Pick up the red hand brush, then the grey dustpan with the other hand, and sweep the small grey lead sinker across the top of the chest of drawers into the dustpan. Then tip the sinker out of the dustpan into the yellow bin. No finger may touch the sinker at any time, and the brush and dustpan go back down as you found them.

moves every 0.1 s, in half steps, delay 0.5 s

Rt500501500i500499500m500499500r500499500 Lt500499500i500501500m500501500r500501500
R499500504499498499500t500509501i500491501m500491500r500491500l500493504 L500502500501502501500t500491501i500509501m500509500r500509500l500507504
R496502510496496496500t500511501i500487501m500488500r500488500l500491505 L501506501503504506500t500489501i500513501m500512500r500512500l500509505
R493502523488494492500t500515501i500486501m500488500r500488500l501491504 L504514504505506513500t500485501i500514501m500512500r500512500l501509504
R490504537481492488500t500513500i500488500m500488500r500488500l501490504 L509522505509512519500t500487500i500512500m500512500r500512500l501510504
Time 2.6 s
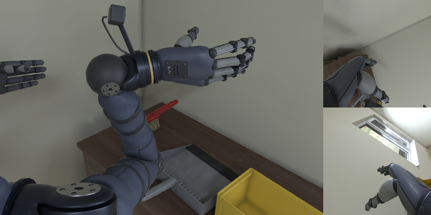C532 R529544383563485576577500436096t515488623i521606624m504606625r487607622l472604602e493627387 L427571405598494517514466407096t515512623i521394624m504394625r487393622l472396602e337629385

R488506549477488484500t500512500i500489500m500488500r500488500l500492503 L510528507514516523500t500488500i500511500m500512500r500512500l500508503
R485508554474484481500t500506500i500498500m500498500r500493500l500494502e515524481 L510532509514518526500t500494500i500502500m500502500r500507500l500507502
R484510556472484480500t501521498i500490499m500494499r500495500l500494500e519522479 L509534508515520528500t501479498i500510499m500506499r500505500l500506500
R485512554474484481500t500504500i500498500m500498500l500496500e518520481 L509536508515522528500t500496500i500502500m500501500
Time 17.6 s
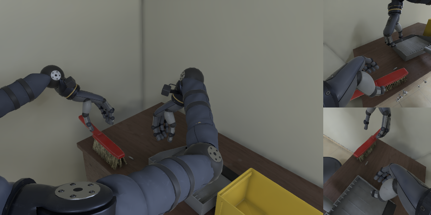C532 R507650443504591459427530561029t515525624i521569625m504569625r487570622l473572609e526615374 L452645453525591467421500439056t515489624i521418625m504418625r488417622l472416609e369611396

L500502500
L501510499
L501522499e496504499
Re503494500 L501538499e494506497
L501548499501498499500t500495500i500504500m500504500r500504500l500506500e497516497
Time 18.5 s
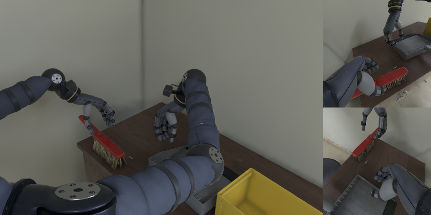C532 R508651443503591459428530563029t515525624i521569625m504569625r487570622l473572609e527614373 L452650453525591468421499438056t515489624i521418625m504418625r488417622l472416609e368612396

L501512499t500496500m500504500r500505500l500506500
Lt500496500i500504500m500504500r500505500l500506500
Lt500496500i500504500m500504500r500505500l500505500
R500502500 Lt500495500i500504500m500504500r500505500l500505500
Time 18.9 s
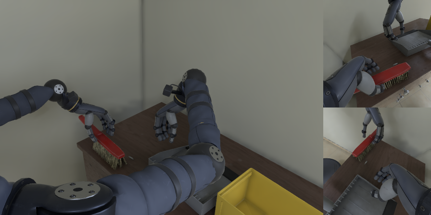C532 R508651443503591459428530563029t515525624i521569625m504569625r487570622l473572609e527614373 L452658453525591468421500438045t515483624i521423625m504423625r488422622l472424609e368614395

R500512500 Lt500499500i500504500m500504500r500505500l500505500
R500526500 Li500499500m500504500r500505500l500500501
R501542499 Lt500500499m500504500r500505500
R500552497t500504500i500497500m500496500r500496500l500496500 Lm500504500r500501500
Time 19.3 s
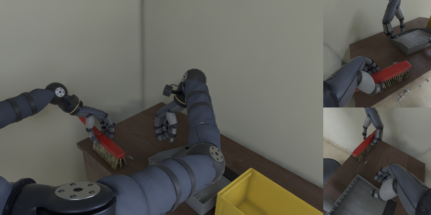C532 R508651443503591459428530563029t515525624i521569625m504569625r487570622l473572609e527614373 L453659453525591468421500438037t515479625i521428625m504427625r488428622l472431609e369615395

R500546497t500505500i500496500m500495500r500495500l500495500 Lt501482496i500509498m500502499r500503499l500501500
R500534497i500496500r500495500 L499498499t503465490i499518496m500506498r500505499l500502499
R500526497t500504500i500496500m500495500r500495500l500495500 L497488497t505455482i499523493m500510496r501506498l501503499
R499520499t500503500i500496500m500495500r500495500l500495500 L497472497t504458482m500512495r501507498l500501500
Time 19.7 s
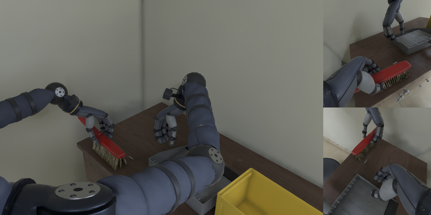C532 R508656443503591459428530563029t515525624i521569625m504569625r487570622l473572609e527616373 L453659453525591468421500438035t515480625i521429625m504432625r487434622l472433610e369615395

R500512500t500503500i500496500m500495500r500495500l500494500 L496446496t503458482i500525492m501514495r501508497l500502500
Rt500504500i500495500m500495500r500495500l500494500 L494424495
Rt500504500i500495500m500495500r500495500l500494500 L493414493i500526491l500502500
Rt500504500i500495500m500495500r500495500l500494500 L493418493t502458481i499525491m500513495r500506498
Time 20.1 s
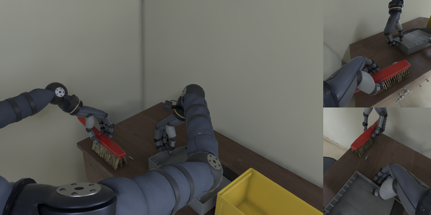C532 R508665443503591459428530563019t515530624i521565625m504564625r487564622l473567610e526620371 L452659453525591468421500438030t516476624i520430625m504432625r487434622l472435609e368614395

Rt500504500i500495500m500495500r500495500l500494500 L494438495
Rt500504500i500495500m500495500r500495500 L496462496l500499500
Rt500504500i500495500m500499500r500496500 L499482499
Rt500501500i500498500m500499500r500495500l500497500
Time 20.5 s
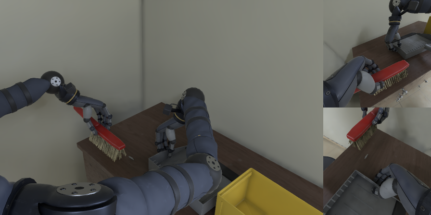C532 R508667443503591459428531563009t515534624i521559625m504558625r487558622l472559610e526620371 L451644452525591468421500438029t517476625i521431625m504432625r488435621l472436609e364609397

Rt502517493i499492496m500496497 Lt501458481l500501500
Rt504532484i499484492m500491495
Rt506540476i498479489m501488494r501493497
Rt505538477m501489494
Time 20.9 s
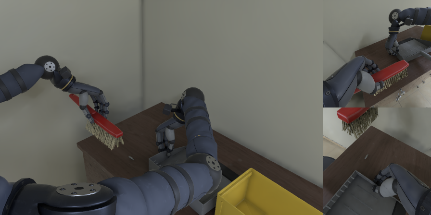C532 R508666443503591459428530563002t515537625i521554626m504553626r487552622l472553610e526620371 L450635451525591468422500438029t517476625i520431625m503432625r487435621l472436609e363604397

Rt504539477r502492496l500499500
R500498497499500499500i497479489 Lt500458481
R500492497 L500496497
R499480499 L501492496500498500500
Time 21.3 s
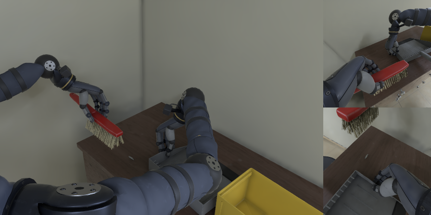C532 R508667443502591459428530563000t516539624i524552625m504552625r487550622l472551610e526621371 L451635451525591468421500438029t517476625i520431625m503432625r487435621l472436609e363604397

R499458504499502499500 L501488496
R500434508499508499500r501495498 L500486494501496499500
R500436521497516497500 L501482493e490490502
R500466535497526497500 L502478491500494500500e489486501
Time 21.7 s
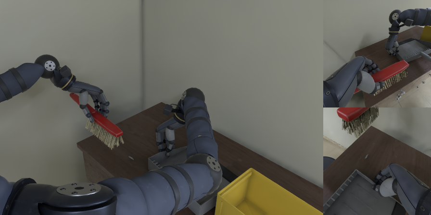C532 R508666443502591459428530563000t516540624i521553625m504552625r488549622l472550610e526621371 L451635451525591468421500438029t516476625i520431625m503432625r487435621l472436609e363604397

R502490545499534499500 L505472488499492499500e487484502
R503498547499536499500 L506470487499492499500t499458481e486484501
R503498544499536499500 L509468484501490499500e490490502
R505498539499536499500 L509466481501490499500e489488501
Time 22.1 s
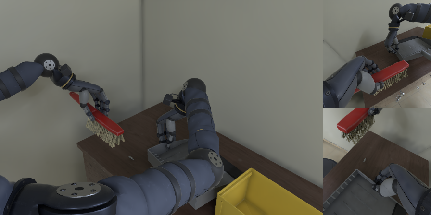C532 R508656444501591459431530566000t516540624i520553625m504552625r488548622l472550610e527618372 L451633450526591469423500436029t516476625i520431625m503432625r487435621l472436609e362604398

R506498538500536497500 L507466477500490497500e487484502
R507498536500538497500 L510466474500488497500
R507500534499536499500 L513470471499486499500
R509498532499536499500 L514470470499486499500
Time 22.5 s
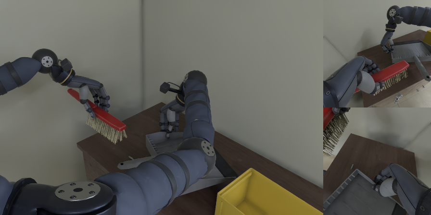C532 R509654456489591459453531582000t516540624i520553625m504552625r488548622l472550610e521613378 L453626447529591471428501431029t515476625i520431625m503432625r487434621l472435609e359600398

R508498529499536499500 L514476467501488499500
R507498528500536500500 L514486461501488499500
R508498527500536500500 L515492460500486497500
R508498524499536499500 L515494460500486497500
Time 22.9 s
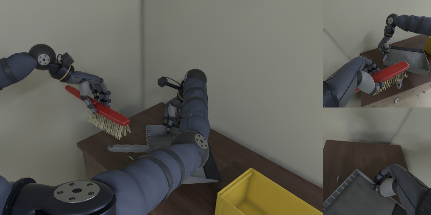C532 R510654464478591464478531592000t516540624i520553625m504552625r488548622l472550610e518611381 L456620442533591473434502425029t514476624i520431625m503432625r487434621l472435609e356597398

R508498521499536499500 L515502463501488499500
R508500518500536500500 L515516465501488499500
R506500517499536501500 L517524467499488499500
R508498515497536500500 L516524468499488499500e503504500
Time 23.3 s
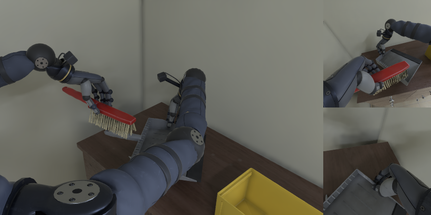C532 R511655471470591471501531595000t516540624i520553625m504552625r488548622l472550610e516610383 L459616435536590477441503419029t514476624i520431625m503432625r487434621l472435609e354595398

R506496514497536500500 L513526474501488499500
R503498511499536501500t503538478m500490496r501494497e501496499 L511532483501488499500
R505498510499536501500 L511538488501488499500
R506498508499538501500 L511540491501490499500
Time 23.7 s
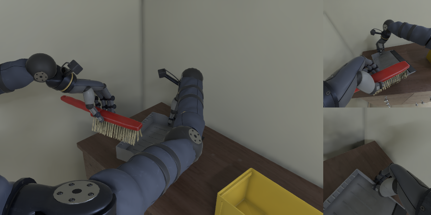C532 R513655476463591482531531590000t516540624i520553625m504552625r488548622l472550610e515610384 L463619427540590482451504413029t514476624i520431625m503432625r487434621l472435609e354596398

R505498507499538501500 L510538495501490499500
R504500504499536501500 L507540501501490499500
R502498504499536501500 L506540505501492499500
R500498503499536501500 L505538510500492497500
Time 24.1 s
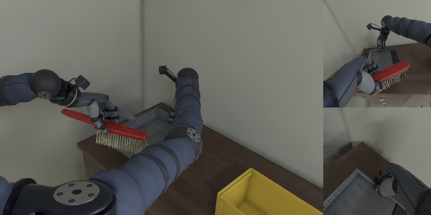C532 R514655480460591491551531580000t516540624i520553625m504552625r488548622l472550610e515610384 L466626423542590486458505409029t514476624i520431625m503432625r487434621l472435609e355597398

R501496501499536501500 L503536511500492497500e508518497
R503498500499536501500 L503536511500492500500
R503498500500536503500 L505532513501492499500
R503498500500536503500 L503530514501494499500
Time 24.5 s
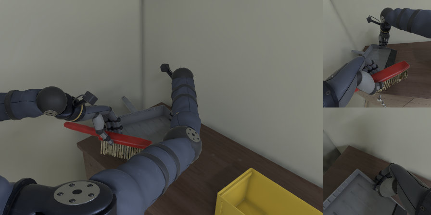C532 R516655482459591504574531559000t515539624i520553625m503552625r488548621l472550610e514610384 L468636423544589490466506406029t514476624i520431625m503432625r487434621l472435610e358605397

R500498500499534501500 L501526514501494499500
R499496501499532501500 L501524511
R500496500499526501500 L500520508500496500500
R500496497500518503500 L502512507
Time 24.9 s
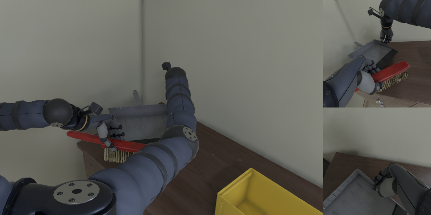C532 R516655483461591514586531540000t515540624i520553625m503552625r488548621l472550610e513610385 L469644426545589493471507404029t514476624i520431625m503432625r487434621l472435610e359608397

L502508504501498499500m502513495r502506499l499501500
R501496499501502501500 L500508503
L497506503500498500500
hold
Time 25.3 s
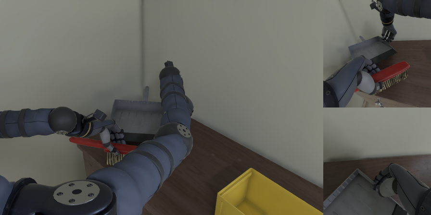C532 R517655484466591524594531515000t515540624i520553625m503552625r488548621l472550610e509609387 L470650430546589495476507403029t514476624i520431625m503432625r487434621l472435610e361613396

R499498499500500503500
hold
hold
hold
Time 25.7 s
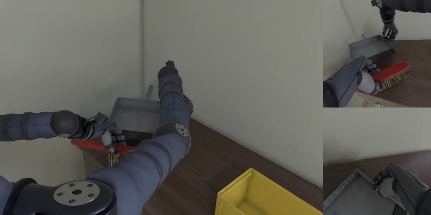C532 R517655484467591526594531511000t515540624i520553625m503552625r488548621l472550610e509610387 L470653431546588496477508403030t514476624i521432625m505432625r488433622l471434610e362615395

R499496499
R497494497 L500496497
hold
Lt502458482i499523492m500513495r500507498l501501499
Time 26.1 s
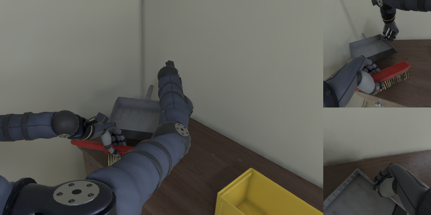C532 R517656484467591526594531511000t515540624i520553625m503552625r488548621l472550610e509610387 L470653431546589496477507403030t514476624i521432625m505432625r488433622l471434610e362615395

L499496499
hold
R500500497501500501500t502538478i499478489m502490495r501496498 Ll500503500
R499506499504498501500 L499504499499496501500
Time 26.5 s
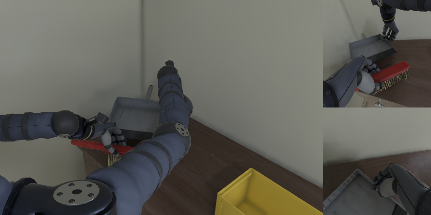C532 R517655484467591526594531511000t515540624i520553625m503552625r488548621l472550610e509610387 L470653431546589496477507403030t514477624i521432625m505432625r488433622l471434610e362614395

R496514502507496498500 L501512499496492502500
R493526502511494497500 L504522498490488502500e515506498
R493532502513492495500 L501528501487484502500e521506498
R494530500510494495500 L503524511490486502500
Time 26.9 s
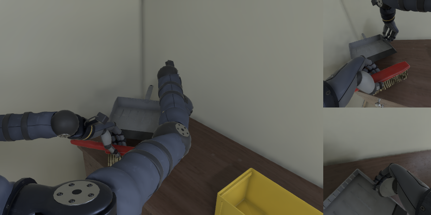C532 R517655484467591526594531511000t515540624i520553625m503552625r488548621l472550610e509610387 L470652431546589496477507403030t514476624i520431625m504432625r487434622l472434609e362614395

R494522500506496500500 L504516522493490502500
R496516499 L503506532
R499514499501500501500 L499500540500498500500
R500508500501500501500 L499500543
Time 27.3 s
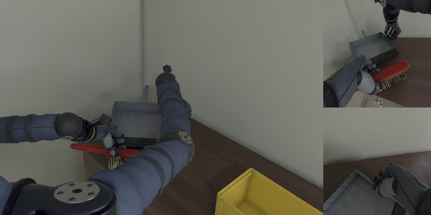C532 R516660484469590530595527516000t515539624i521553625m505552626r488549622l472550610e511614385 L471656431545589495484502401030t514476624i520431625m504432625r487434622l472435609e364615395

L502500542
L502500542
L502500540
L502498540e520486502
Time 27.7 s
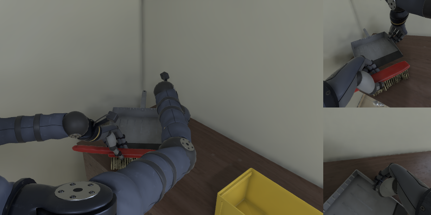C532 R515665485470590533595525520000t515539624i521553625m505552625r488548621l472550610e512618383 L472659437545589493490498401030t514476625i520431625m504432625r487434622l472435609e368616394

L502496540
L502494537
L502492534
L502492534
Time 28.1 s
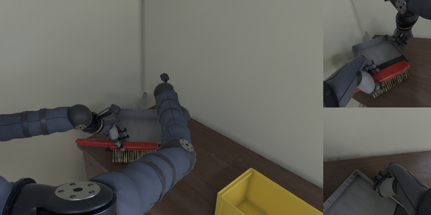C532 R515666485470590533595525520000t515539624i521553625m505552625r488548621l472550610e512618383 L472659446545589493490498401030t514476625i520431625m504432625r487434622l472435609e372615394

L502494534
L502496534e530482497
L502496534e534478498
L501496531e532484494
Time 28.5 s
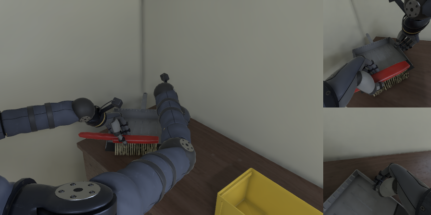C532 R515666485470590533595525520000t515539624i521553625m505552625r488548621l472550610e512618383 L472659456545589493490497401030t514476625i520431625m504432625r487434622l472435609e378612394

L501498523e527488495
L500488508e508490500
L500474492
L497464468
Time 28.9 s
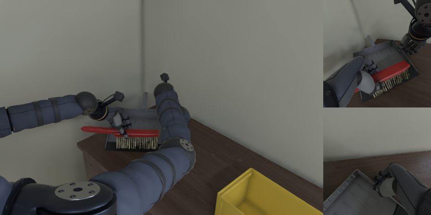C532 R515666485470590533595525520000t515539624i521553625m505552625r488548621l472550610e512618383 L473657463545589493490497401030t514476625i520431625m504432625r487434622l472435609e384609393

L495464444
L492470420
R499498499 L493476401
L494482400e451492509
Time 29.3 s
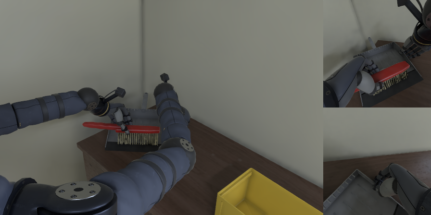C532 R515666485470590533595525520000t515539624i521553625m505552625r488548621l472550610e512618383 L473655466545589494490498400030t514476625i520431625m504432625r487434622l472435609e386606393

L495484411e466502504
L496488436e480508501
L498492460e492504500
L499496480e497504500
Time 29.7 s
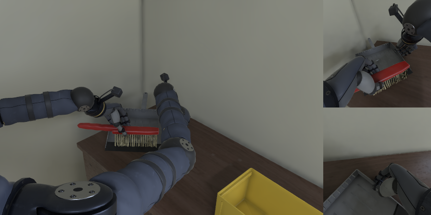C532 R515666485470590533595525520000t515539624i521553625m505552625r488548621l472550610e512618383 L472649449545589494491498400030t514476625i520431625m504432625r487434622l472435609e373605396

hold
hold
hold
R506486497499500501500e506488500 L494498497500504500500
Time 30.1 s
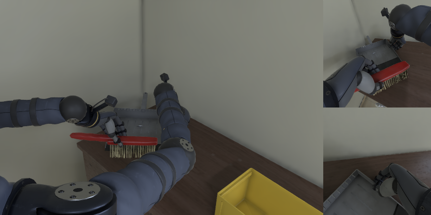C532 R515666485470590533595525520000t515539624i521553625m505552625r488548621l472550610e512618383 L471647435545589494491498400030t514476625i520431625m504432625r487434622l472435609e367606397

R514474497497500503500e509480502 L486502495500510500500
R528460493492500503500 L471508493501516499500
R542450490486498503500 L461512489501524499500
R557438485485492505500 L457512488501530499500
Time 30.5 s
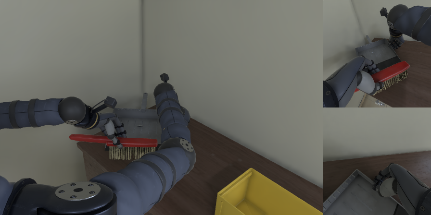C532 R515666485470590533595525520000t515539624i521553625m505552625r488548621l472550610e512618383 L471647434545589494491498400030t514476625i520431625m504432625r487434622l472435609e367606397

R566434479483484504500 L458510486501532499500
R560432476489476503500 L465508487503534500500
R547434472496468502500 L474506490503534500500
R537440463499464501500 L483502495501534499500e479490500
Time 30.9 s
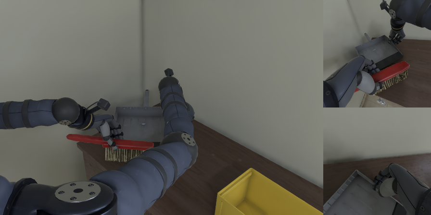C532 R522659484469591526594527518000t515539624i521553625m505552626r488549622l472550610e513612385 L466649433544589489478498402030t514476625i520431625m504432625r487434622l472435609e359608397

R529448456499464501500 L489498506501534499500
R523456448499464501500t504538478i498480490 L495496523501534499500
R520464440499464501500 L503498538501534499500
R515470433499464501500e560500441 L505498556501534499500
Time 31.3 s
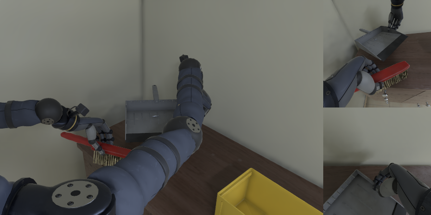C532 R534644478465593513590530532000t515539624i521553625m505552626r488549622l472550610e518603384 L458651430540589480454500411030t514476625i520431625m504432625r487434622l472435609e349608396

R509476427497464503500 L505502569501532499500
R505482426497468503500 L504506566503528497500
R501488431497470503500 L504514558503522497500
R497490429497470503500 L500520541503514500500e573492497
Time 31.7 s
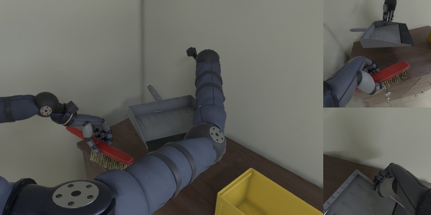C532 R540635467463593502578529556000t515539624i522553625m505552626r488549622l472550610e530603374 L457651435535589470433501426030t514476625i520431625m504432625r487434622l472435609e351608396

R495490422499468501500 L498526517e537492498
R492490417497466500500 L496526504e510498501
R488490418497464500500 L496522499501500499500e506502503
R487490423497464503500 L497512500
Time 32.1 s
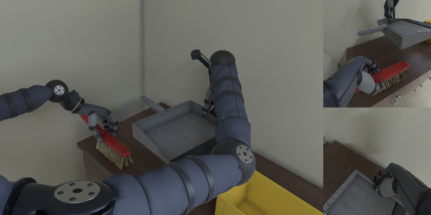C532 R541631453464593493563530572000t515539624i522553625m505552626r488549622l472550610e539604363 L458653447530589464420503440030t514476625i520431625m504432625r487434622l472435609e364610396

R488490427497464503500
R490492431496464502500
R489492435497464500500
R487492440497466500500
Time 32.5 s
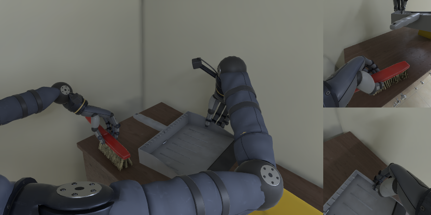C532 R540630435468593484543530585000t515539624i522553625m505552626r488549622l472550610e548603348 L458659451528589464417503444030t514476625i520431625m504432625r487434622l472435609e374609395

R489490447496470502500
R491490459497476503500
R495494473499484501500
R497498486497492500500
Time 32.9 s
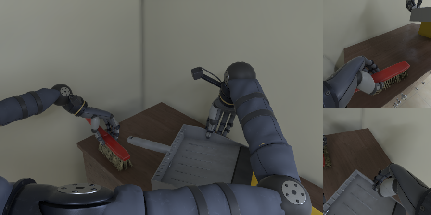C532 R538628417476594474515530594000t515539624i522553625m505552626r488549622l472550610e554597330 L458659451528589464417504444029t514476625i520431625m504432625r487434622l472435609e374610395

hold
R499498499
R499498499497500500500
hold
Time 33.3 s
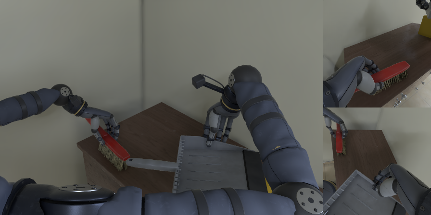C532 R536626408480593470498530595000t515539624i522553625m505552626r488549622l472550610e555593323 L458659451528589464417504444029t514476625i520431625m504432625r487434622l472435609e374610395

R500496500
R503494500499502504500
R506490500498506511500
R510486498499508518500t505538478i497481490m499489494r501494496
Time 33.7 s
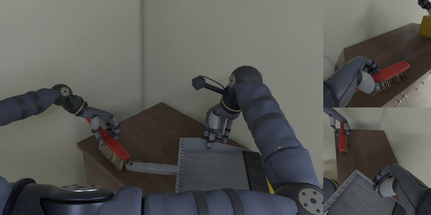C532 R536626407481593469496530595000t515539624i522553625m505552626r488549622l472550610e555592322 L458659451528589464417504444029t514476625i520431625m504432625r487434622l472435609e374610395

R513482498502510524500
R514480497501512528500
R517476496501510531500m502490495r500496498
R520476496503508532500
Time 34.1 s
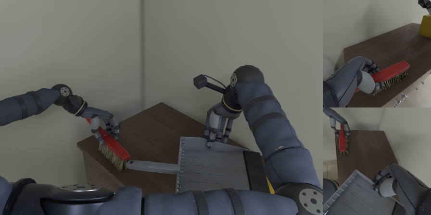C532 R536625407477592470496530595000t515539624i522553625m505552626r488549622l472550610e556591321 L458659451528589464417504444029t514476625i520431625m504432625r487434622l472435609e374610395

R522476496503508532500
R521476495502506534500
R524474495502504534500
R527474495504504534500
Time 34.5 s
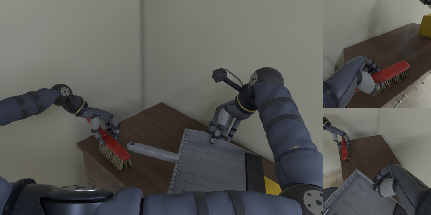C532 R538621407459587474498528596000t516539624i522553625m502552625r488548621l472550610e556589319 L458659451528589464417504444029t514476625i520431625m504432625r487434622l472435609e374610395

R528476493504504534500
R531476493502502534500
R528478493500502533500 Li501524491l500501499
R524480495501502528500
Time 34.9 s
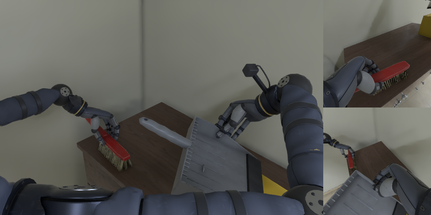C532 R543615406435573480496523597000t516539624i522553625m503552625r487550621l472550610e556588317 L458659451528589464417504444029t514476625i520431625m504432625r487434622l472435609e374610395

R520484496501502523500
R511488497499500516500 Lt502458482i499522492l500503500
R506494497499500507500
R501496499t504537479m502489494r502493497
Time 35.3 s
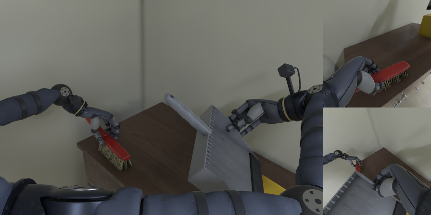C532 R549609405418554484493518598000t515539624i522552625m503552626r487550622l472550610e556590319 L458659451528589464417504444029t514477625i520431625m504432625r487434622l472435609e374610395

hold
hold
hold
R494500503497496500500i498483492r502491495 Lt500477494i499511497m500507498r500503499l500501500
